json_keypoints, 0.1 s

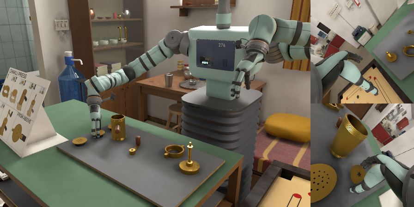R 550 -284 31, 1 1 -100, 73 69 1, 65, tips 13 0 105, 20 78 105, 5 78 105. L 409 258 276, 0 0 -100, -100 0 0, 81, tips 13 10 103, 20 -89 104, 5 -89 105. Base. Camera 1152 536 494, -73 -61 -32, -64 77 -1
{"right": {"points": [549.3, -285.2, 150.7, 519.5, -312.8, 30.1, 581.1, -254.6, 31.4], "thumb": [12.7, 0.4, 104.6], "index": [19.7, 77.7, 105.2], "middle": [5.3, 77.7, 105.1]}, "left": {"points": [409.0, 258.6, 396.2, 358.6, 258.3, 276.2, 459.2, 258.4, 276.1], "thumb": [12.7, 10.3, 103.3], "index": [19.9, -88.9, 104.3], "middle": [5.3, -89.5, 105.3]}, "base": [0.0, 0.0, 0.000]}

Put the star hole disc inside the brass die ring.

{"right": {"points": [550.2, -285.1, 148.2, 520.5, -312.5, 27.6, 581.9, -254.6, 28.9], "thumb": [12.9, 0.6, 104.5], "index": [19.6, 78.1, 105.4], "middle": [5.2, 78.3, 105.1]}, "left": {"points": [409.0, 258.5, 396.2, 358.5, 258.3, 276.3, 459.1, 258.4, 276.1], "index": [20.0, -89.0, 104.3], "middle": [5.4, -89.5, 105.3]}, "base": [0.1, 0.3, 0.000]}
